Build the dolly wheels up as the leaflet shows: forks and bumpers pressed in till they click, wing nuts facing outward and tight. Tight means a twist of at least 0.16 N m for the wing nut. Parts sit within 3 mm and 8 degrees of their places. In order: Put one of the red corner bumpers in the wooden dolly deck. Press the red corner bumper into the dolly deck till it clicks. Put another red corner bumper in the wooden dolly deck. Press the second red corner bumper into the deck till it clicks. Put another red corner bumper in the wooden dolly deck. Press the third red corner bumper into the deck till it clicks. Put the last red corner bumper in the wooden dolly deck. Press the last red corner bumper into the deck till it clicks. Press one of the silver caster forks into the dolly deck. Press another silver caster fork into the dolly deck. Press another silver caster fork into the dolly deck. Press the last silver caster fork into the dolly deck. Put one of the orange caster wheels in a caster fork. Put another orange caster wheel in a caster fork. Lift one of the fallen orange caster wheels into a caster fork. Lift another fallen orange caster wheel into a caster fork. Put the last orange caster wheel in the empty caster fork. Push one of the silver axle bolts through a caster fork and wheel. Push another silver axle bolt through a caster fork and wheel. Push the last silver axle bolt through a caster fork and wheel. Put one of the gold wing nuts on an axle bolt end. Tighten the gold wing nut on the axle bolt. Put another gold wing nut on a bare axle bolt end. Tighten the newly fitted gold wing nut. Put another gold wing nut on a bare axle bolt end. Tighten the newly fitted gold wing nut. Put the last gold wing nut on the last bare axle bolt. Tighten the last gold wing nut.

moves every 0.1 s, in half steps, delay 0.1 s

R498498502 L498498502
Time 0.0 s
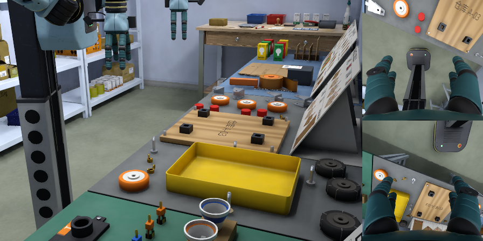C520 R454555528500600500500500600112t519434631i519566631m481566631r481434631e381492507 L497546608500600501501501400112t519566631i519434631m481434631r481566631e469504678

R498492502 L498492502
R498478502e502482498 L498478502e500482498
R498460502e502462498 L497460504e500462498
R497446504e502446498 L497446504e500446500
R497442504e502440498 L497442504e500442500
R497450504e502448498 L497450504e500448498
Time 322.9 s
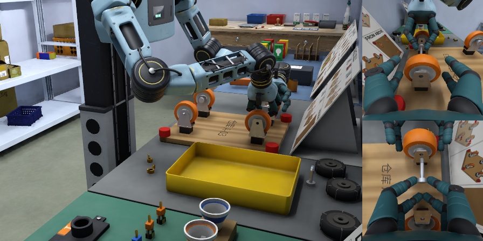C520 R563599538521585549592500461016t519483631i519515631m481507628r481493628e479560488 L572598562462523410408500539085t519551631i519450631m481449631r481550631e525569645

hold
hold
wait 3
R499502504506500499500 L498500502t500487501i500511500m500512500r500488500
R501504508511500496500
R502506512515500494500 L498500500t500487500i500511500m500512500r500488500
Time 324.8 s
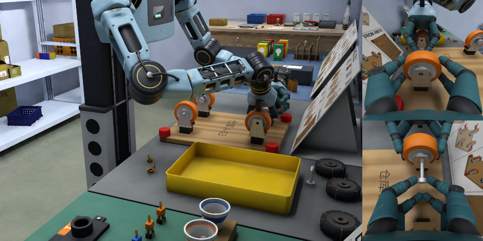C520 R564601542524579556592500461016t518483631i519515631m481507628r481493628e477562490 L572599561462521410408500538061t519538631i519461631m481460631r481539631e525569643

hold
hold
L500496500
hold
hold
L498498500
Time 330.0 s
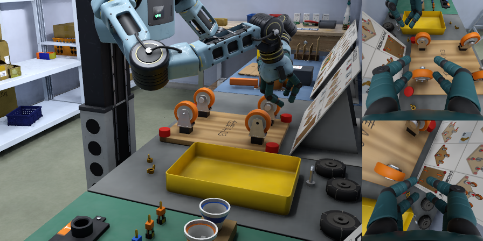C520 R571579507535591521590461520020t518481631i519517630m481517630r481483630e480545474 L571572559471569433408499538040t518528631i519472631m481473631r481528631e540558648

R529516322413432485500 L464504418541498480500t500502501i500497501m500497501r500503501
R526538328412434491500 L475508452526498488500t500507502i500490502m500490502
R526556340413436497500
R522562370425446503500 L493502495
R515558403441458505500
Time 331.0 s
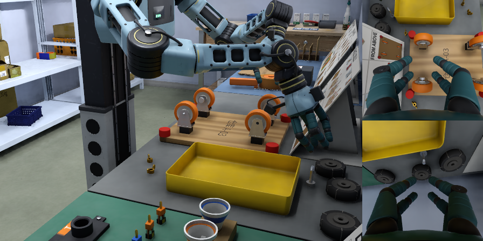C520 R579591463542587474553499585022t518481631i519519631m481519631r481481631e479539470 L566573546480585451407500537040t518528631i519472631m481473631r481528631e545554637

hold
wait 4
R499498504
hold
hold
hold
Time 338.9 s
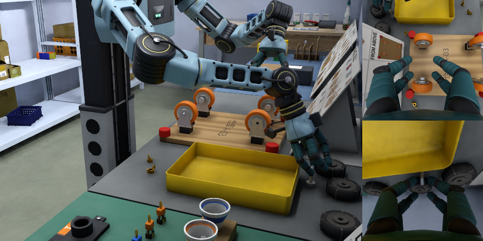C520 R581607463542587474553500585015t518484631i519515631m481516631r481484631e482543474 L566573546480585451407500537040t518528631i519472631m481473631r481528631e545554637

Rt500505500i500494500m500495500r500505500
Rt500505500i500494500m500495500r500505500
Rt500505500i500494500m500495500r500505500
Rt500500499i500499499m500495500r500505500
Rt500500499m500495500r500505500
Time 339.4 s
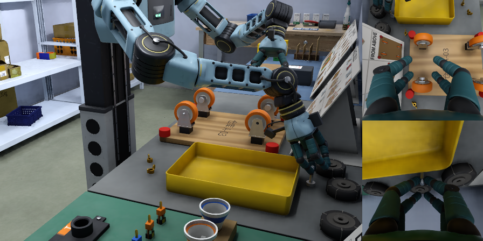C520 R580607463542587474553500585004t518489632i519510633m481509631r481491631e482543474 L566572546480585451407500537040t518528631i519472631m481473631r481528631e545554637

Rt500505498i500493497m500497498r500503498
Rt500509497i500488495m500493496r500507496
Rt500509497i500487495m500492495r500508495
Ri500487495
hold
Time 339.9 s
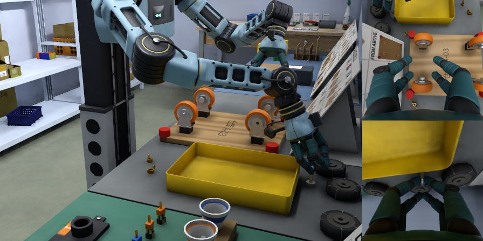C520 R580607463542587474553500585003t518490631i519509632m481506630r481494630e482543474 L566573546480585451407500537040t518528631i519472631m481473631r481528631e545554637

hold
R498490502 L500500502500502500500
R498480502
R500462500
R502444500502502498500 L498500502
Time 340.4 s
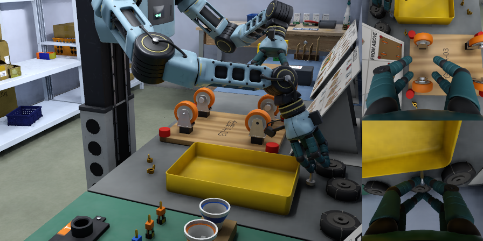C520 R580605463542587474553500585003t518490631i519509632m481506630r481494630e482543474 L566573546480585451407500538040t518528631i519472631m481473631r481528631e545554637

R502422498519512495500
R500406500540522490500
R492390513563534487500
R483384534581542488500
R471398569590548493500
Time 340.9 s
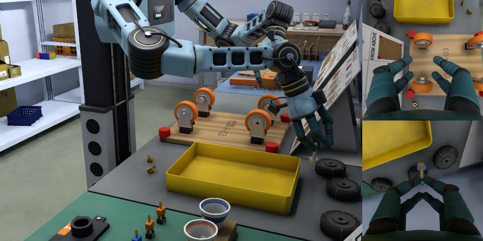C520 R580590464544589487562480576003t518490631i519509632m481506630r481494630e480539470 L566573546480585451408500538040t518528631i519472631m481473631r481528631e545554637

R461422599595550500500
R453450622596548506500e465518493
R448470634597548513500e462526498
R445484639598546521500
R444494641599544529500
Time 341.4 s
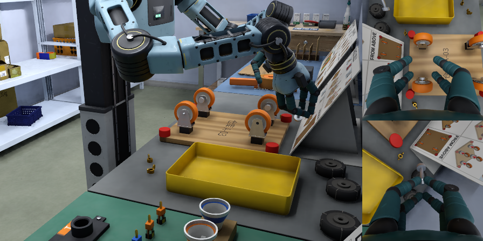C520 R573577485546585526581448528002t518490631i519509632m481506630r481494630e473540467 L566573546480585451408500538040t518528631i519472631m481473631r481528631e545554637

R444500643598540537500
R446502644597538543500
R446504644594534548500
R449508638589530552500
R456514615578522548500
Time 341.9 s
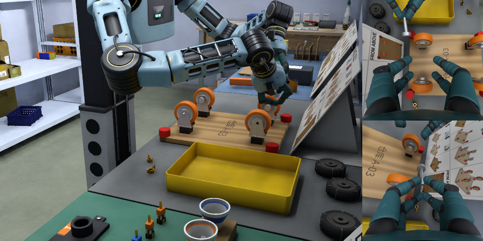C520 R563577512539567564592470476002t518490631i519509632m481506630r481494630e466548470 L566573546480585451408500538040t518528631i519472631m481473631r481528631e545554637

R467520584561516539500
R480518550539508526500
Rt500506498i500488495m500494498r500506498
Rt500504499i500491497m500497499r500503499
Ri500492497m500498499r500502499
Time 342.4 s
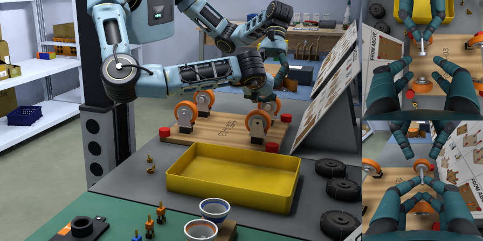C520 R558580526532551580593500462003t518490631i519509632m481506630r481494630e463556476 L566573546480585451408500538040t518528631i519472631m481473631r481528631e545554637

hold
hold
hold
hold
Rt500503499m500497499r500503499
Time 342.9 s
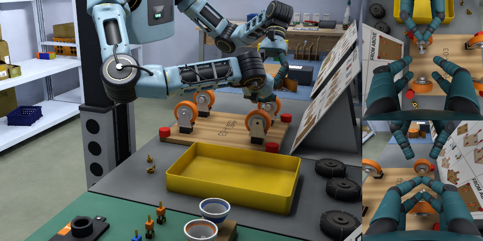C520 R558580526532551580593500462000t518492631i519505631m481507630r481493630e464556476 L566573546480585451408500538040t518528631i519472631m481473631r481528631e545554637

Ri500495498m500496499r500504499
Rt500504498i500494497m500495498r500505498 L499498504
Rt500505498i500493497m500494498r500506498
Ri500492496m500493497r500507497
Rt500506498i500491496m500492497r500508497
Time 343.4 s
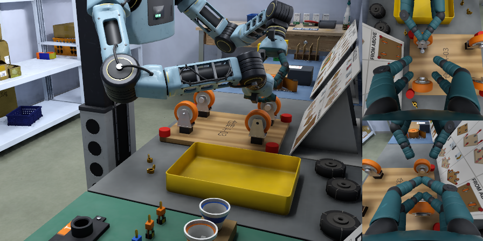C520 R558580526532551580593500462000t518493631i519505631m481506631r481494630e464556476 L566573546480585451408500538040t518528631i519472631m481473631r481528631e545554637

Rt500502499i500496498m500497499r500503499 L498500502
hold
R498498502498500498500 L499496504
R499498504490490486500t500499499i500500499m500501499r500499499 L505476519
R501500508478480474500t500494500i500507500m500507500r500493500 L513454536
R502500510465466460500t500490501i500512501m500510501r500490501 L520444556
R504500515455458451500m500510501r500491501 L526448569
R504498515451450446500 L531456579
